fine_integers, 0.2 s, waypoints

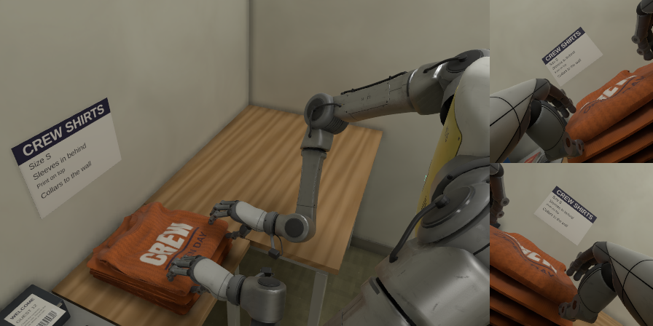R 598 -73 96, 70 4 -71, 71 3 70, 49, tips 13 18 134, 25 83 135, 6 84 135, -11 84 131. L 587 123 95, 70 3 -71, -71 -3 -70, 49, tips 13 -19 134, 24 -84 136, 6 -84 135, -11 -84 131. Base. Camera 190 588 854, 37 -74 -56, -90 -45 0
59838,-7330,9580,17314,18147,7441,4934,1321,1800,13427,2478,8341,13538,631,8368,13513,-1115,8393,13147,58702,12303,9521,-18014,17171,-7053,4893,1335,-1854,13374,2441,-8354,13564,642,-8381,13540,-1144,-8378,13131,0,0,0

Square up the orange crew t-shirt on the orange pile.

60618,-7255,9480,17308,18130,7452,4875,1310,1847,13430,2474,8365,13536,627,8390,13508,-1111,8409,13149,59369,12311,9519,-18036,17183,-7032,4889,1313,-1886,13372,2438,-8359,13562,638,-8386,13536,-1138,-8328,13131,4,11,6
